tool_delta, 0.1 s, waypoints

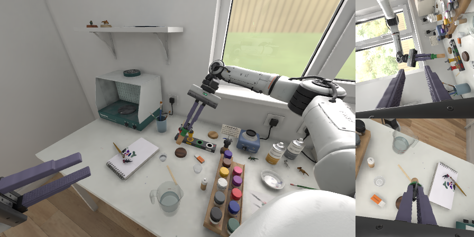R 44 348 460, -46 83 -32, -86 -33 38, 10. L -228 264 191, 81 0 58, -5 100 7, 45. Base. Head -35 34. Camera 579, 0 56 83, 100 0 0

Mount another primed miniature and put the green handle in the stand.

R441479484517475505490 L500500500500500500500 B499500500 E503500
